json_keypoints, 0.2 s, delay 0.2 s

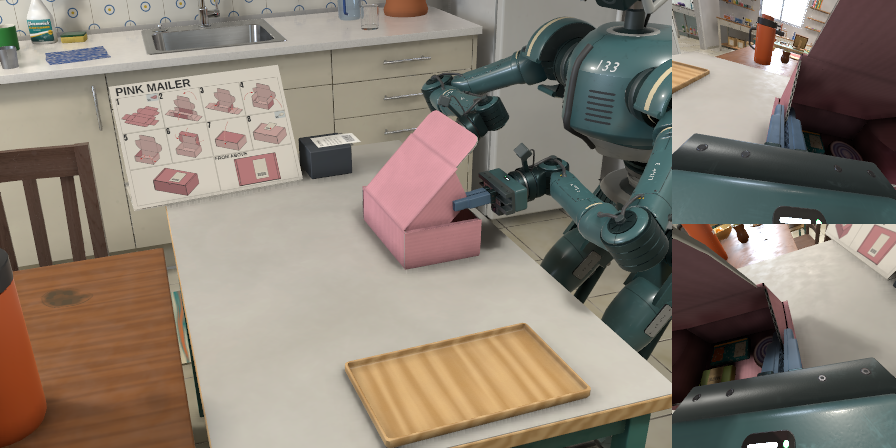R 454 -120 914, 88 2 -47, 1 -100 -2, 3. L 447 101 917, 99 3 -11, 3 -100 2, 2. Base. Camera 999 1309 1515, -22 -87 -43, -96 27 -4
{"right": {"points": [347.7, -122.0, 969.9, 453.7, -108.6, 914.1, 453.9, -131.6, 913.6]}, "left": {"points": [327.5, 97.9, 930.8, 447.1, 90.2, 917.7, 446.4, 112.6, 917.2]}, "base": [0.0, 0.0, 0.000]}

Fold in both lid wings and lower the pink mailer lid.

{"right": {"points": [349.1, -121.1, 961.5, 453.9, -110.0, 903.1, 454.0, -130.0, 903.1]}, "left": {"points": [327.1, 97.7, 921.3, 446.6, 90.1, 908.6, 446.2, 110.1, 908.2]}, "base": [0.0, -0.1, 0.000]}
